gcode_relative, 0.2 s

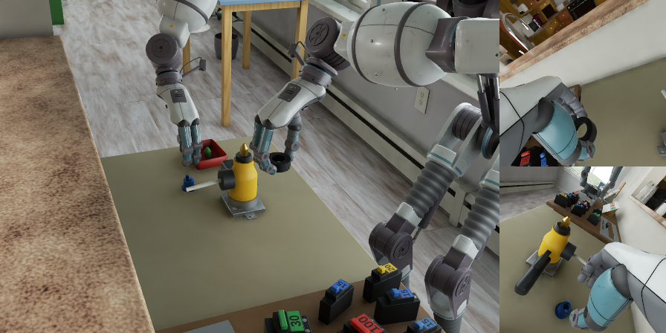R 664 -365 107, 1 6 -100, 34 94 6, 54, tips 21 21 154, 33 95 155, 9 95 155. L 655 -43 232, 0 1 -100, -100 -7 0, 42, tips 21 -24 153, 30 -87 154, 6 -86 155. Base. Camera 1365 725 813, -55 -67 -50, -78 63 3

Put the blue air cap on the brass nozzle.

T1 G91 G1 X2.5 Y-5.9 Z-21.7 A0.0 B0.0 C0.0 S54.3
T2 G91 G1 X0.0 Y0.0 Z0.0 A0.0 B0.0 C0.0 S26.7
